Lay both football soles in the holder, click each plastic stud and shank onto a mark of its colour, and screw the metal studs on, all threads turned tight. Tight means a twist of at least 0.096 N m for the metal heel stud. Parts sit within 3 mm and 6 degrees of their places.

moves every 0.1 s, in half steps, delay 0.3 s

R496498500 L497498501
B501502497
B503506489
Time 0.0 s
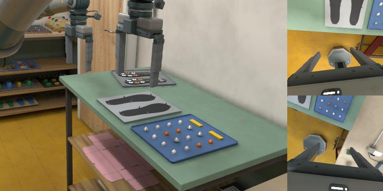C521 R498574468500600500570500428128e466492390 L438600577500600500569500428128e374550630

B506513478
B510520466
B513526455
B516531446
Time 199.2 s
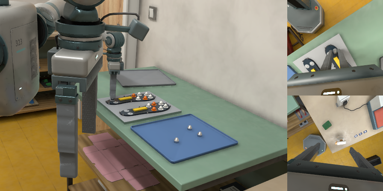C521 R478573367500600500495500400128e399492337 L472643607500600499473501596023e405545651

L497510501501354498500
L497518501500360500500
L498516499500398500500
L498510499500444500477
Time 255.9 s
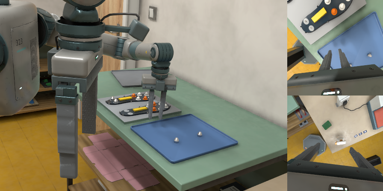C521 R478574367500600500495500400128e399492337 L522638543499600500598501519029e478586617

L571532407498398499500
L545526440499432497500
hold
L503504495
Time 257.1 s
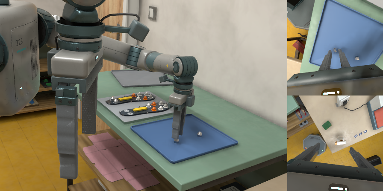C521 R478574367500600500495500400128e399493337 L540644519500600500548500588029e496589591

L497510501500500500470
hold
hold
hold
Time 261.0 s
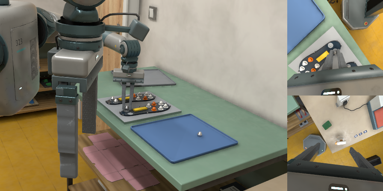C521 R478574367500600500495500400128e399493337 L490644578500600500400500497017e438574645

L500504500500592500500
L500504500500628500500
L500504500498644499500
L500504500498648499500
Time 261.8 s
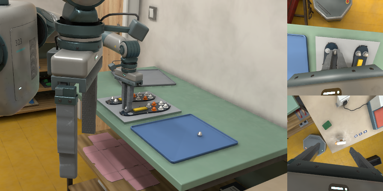C521 R477574367500600500495500400128e399493337 L490645578500600500436500577017e438574645

L498504499500650500500
L498504499500650500500
L498504499499650502500
L498504499499650502500
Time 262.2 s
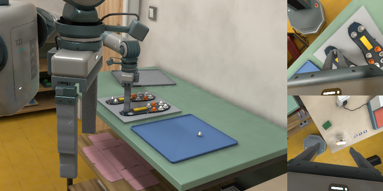C521 R478574367500600500495500400128e399493337 L490645578500600500516500599017e438574645

L498504499500650500500
L498504499500652500500
L498504499500652500500
L498504499499652502500
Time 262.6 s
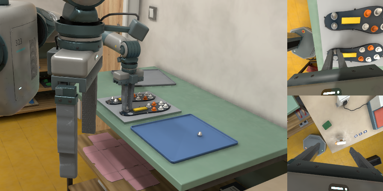C521 R477574367500600500495500400128e399493337 L490645578500600500584500554017e439573645

L498504499499650502500
L497504501500650500500e505490499
L497504501500650500500
L497502501500650500500
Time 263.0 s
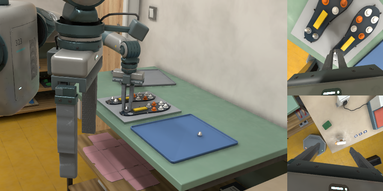C521 R477574367500600500495500400128e399493337 L490645578500600500596501473017e439572645

L497502501500650500500
L497502501500652500500
L497502501500652500500
L497502501500652500500
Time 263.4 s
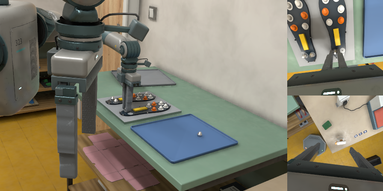C521 R478574367500600500495500400128e399493337 L490645578500600500544501410017e439571645

L497502501500642500500
L497502501500604500500
hold
hold
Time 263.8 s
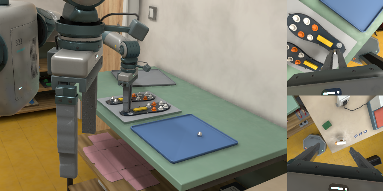C521 R478574367500600500495500400128e399493337 L490645578500600500462500408017e439570645

hold
hold
hold
L497502501500500500510
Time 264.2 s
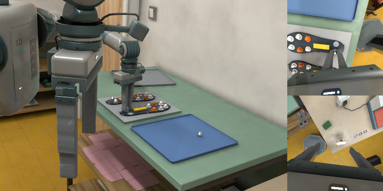C521 R478574367500600500495500400128e399493337 L490645578500600500433500426017e439570645

L497502501500500500506
hold
hold
L498492499500476500500
L500482500500432500500
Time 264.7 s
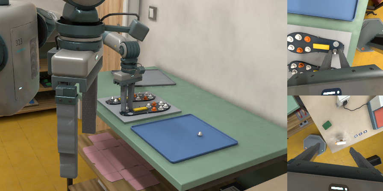C521 R478574367500600500495500400128e399493337 L490646578500600500432500426027e439570645

L500476500500390500500
L498482499500366500500
L498490499500356500500
L498496499500354500500e507498497
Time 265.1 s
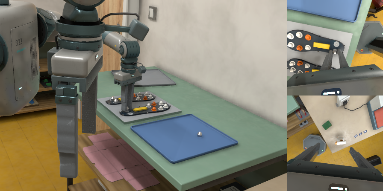C521 R478573367500600500495500400128e399493337 L490645578500600500442500419023e439570645

L497498501500354500500
L498498499500354500500
L497500501500352500500
L498498499500352500500
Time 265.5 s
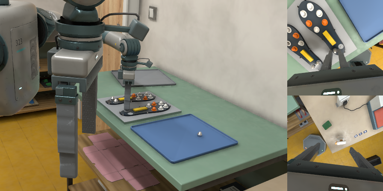C521 R478573367500600500495500400128e399493337 L490643578500600501516501401023e439571645

L497500501500352500500
L498498499500354500500
L498498499500354500500
L498498499500354500500
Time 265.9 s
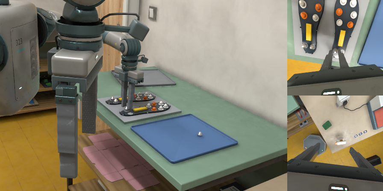C521 R478574367500600500495500400128e399492337 L490643578499600500584501445023e439571645

L500498500498354499500
L500500500498354499500
L497500501500352500500e500496500
L497498501500352500500
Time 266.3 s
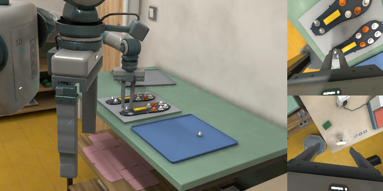C521 R478574367500600500495500400128e399492337 L490643578499600500597501525023e439572645

L497498501500352500500
L497498501500354500500
L497500501500354500500
L500498500500354500500
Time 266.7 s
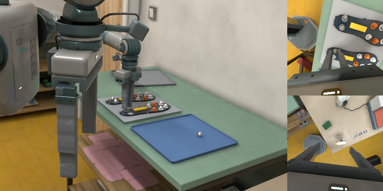C521 R478573367500600500495500400128e399492337 L490643578500600499547501588023e438571645

L500498500500354500500
L498502499502354501500
L498512499502352501500
L498518499500370500500
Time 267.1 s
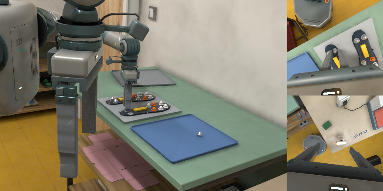C521 R478574367500600500495500400128e399492337 L490643578500600499467501594023e438572646

L497516501500412500500
L499508502500456500477
hold
hold
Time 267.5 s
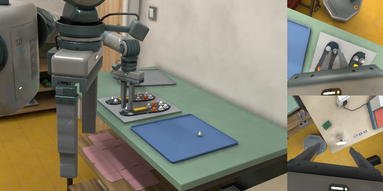C521 R478574367500600500495500400128e399492337 L490644578500600500408500540023e438574645

hold
L498498499501518498500
L498498499501560498500e504492500
L498500499500604500500
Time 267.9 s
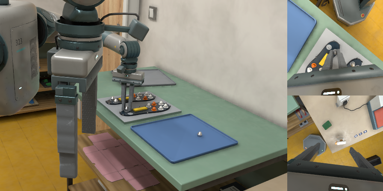C521 R477574367500600500495500400128e399492337 L490645578500600500402500522017e438574645

L498500499500632500500
L498500499500642500500
L498500499498646499500
L498500499500646500500
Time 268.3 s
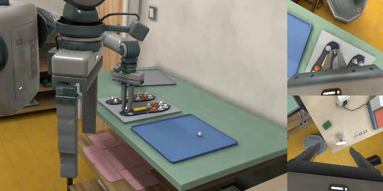C521 R478574367500600500495500400128e399493337 L490645578500600500411500546017e438574645

L498500499500646500500
L498500499500646500500
L498500499500648500500
L497500501500648500500
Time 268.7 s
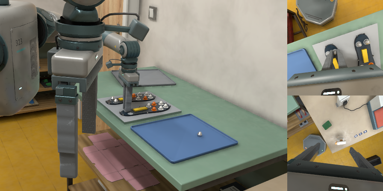C521 R478573367500600500495500400128e399493337 L490645578500600500473500596017e438573645

L497500501500648500500e505490499
L497500501500646500500
L497500501500646500500
L497500501500646500500
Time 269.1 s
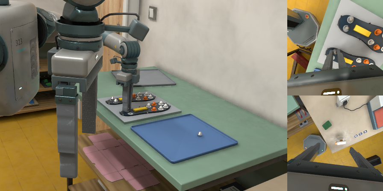C521 R478574367500600500495500400128e399493337 L490645578500600500553500585017e438573645

L497500501500648500500
L497500501500648500500
L497500501500648500500
L497500501500646500500
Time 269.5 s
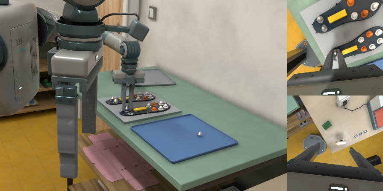C521 R478574367500600500495500400128e399492337 L490645578500600500598500519017e439571645

L497500501502646501500
L497500501502646501500
L497500501500648500500
L499500502500648500500
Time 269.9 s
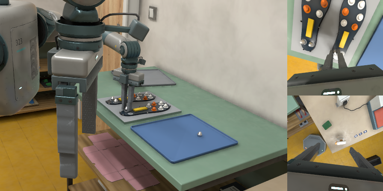C521 R478574367500600500495500400128e399492337 L490645578500600500580500440017e439571645

L499500502500646500500e505492499
L499500502500646500500
L500500500500636500500
L499500502500596500500
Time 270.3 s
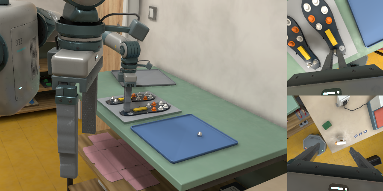C521 R478574367500600500495500400128e399492337 L490645578500600500509500400017e439571645

L499500502501552498500
hold
hold
hold
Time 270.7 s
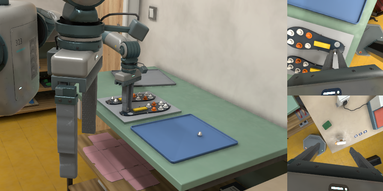C521 R477574367500600500495500400128e399493337 L490645578500600500438500421017e439570645

L500500500500500500510
L500500500500500500506
L498500499
L497492501500472500500
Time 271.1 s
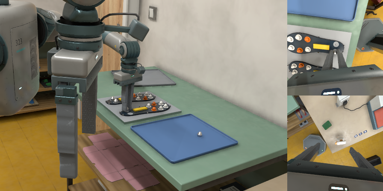C521 R478574367500600500495500400128e399492337 L490645578500600500432500427017e439570645

L497480501500426500500
L497476501500386500500
L498482499500364500500
L498492499500356500500
